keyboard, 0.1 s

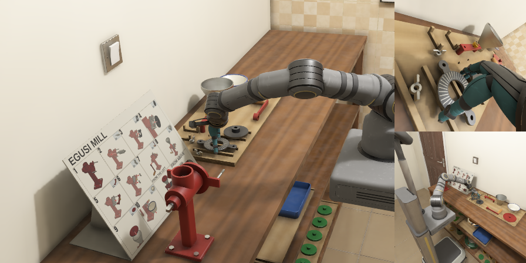R -7 879 1552, 0 100 1, 2 -1 100, 81, tips 13 -11 103, 18 89 104, 3 89 106. Base. Camera 909, -4 47 88, 100 8 0

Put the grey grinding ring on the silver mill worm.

-
